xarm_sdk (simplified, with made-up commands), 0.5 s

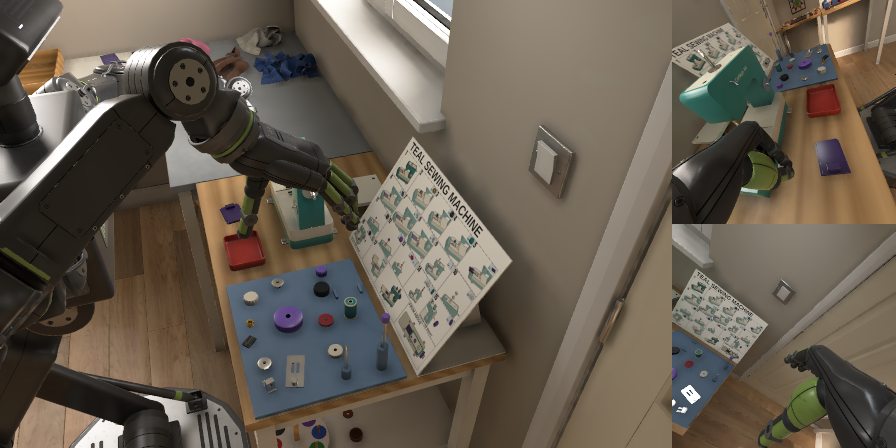R 360 -334 511, 0 0 -100, 100 0 0, 96, tips 15 -12 123, 21 106 124, 4 106 125, -13 107 122, -28 104 102. L 397 388 73, -21 -12 -97, -44 90 -1, 0, tips 14 -39 125, 17 -50 125, 6 -43 74, -10 -40 65, -21 -39 59. Base. Camera 260 -835 930, 22 73 -64, 96 -30 -1
right.set_servo_cartesian([359.6, -334.3, 510.9, -180.0, 0.0, 89.9])
right.set_gripper_position(850)
right.move_thumb(15.0, -11.9, 123.1)
right.move_index(21.1, 105.6, 124.2)
right.move_middle(3.9, 106.2, 125.3)
right.move_ring(-12.5, 106.7, 121.6)
right.move_little(-28.2, 104.3, 102.2)
left.set_servo_cartesian([397.0, 387.9, 73.3, -179.4, -14.1, -153.7])
left.set_gripper_position(0)
left.move_thumb(13.8, -39.0, 125.2)
left.move_index(16.9, -50.1, 125.1)
left.move_middle(6.2, -43.5, 73.9)
left.move_ring(-9.7, -40.0, 65.4)
left.move_little(-21.5, -39.2, 59.2)
base.move(0.0, 0.0, 0.0)

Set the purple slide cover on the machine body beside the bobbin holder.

right.set_servo_cartesian([359.9, -334.5, 510.7, -180.0, -0.1, 89.9])
left.set_servo_cartesian([397.3, 387.8, 73.3, -179.4, -14.1, -153.7])
left.set_gripper_position(617)
left.move_thumb(14.7, 12.5, 122.9)
left.move_index(15.3, -103.3, 124.6)
left.move_middle(6.2, -43.5, 73.8)
left.move_ring(-9.7, -39.9, 66.4)
left.move_little(-21.0, -39.3, 58.6)
base.move(0.0, 0.1, 0.0)
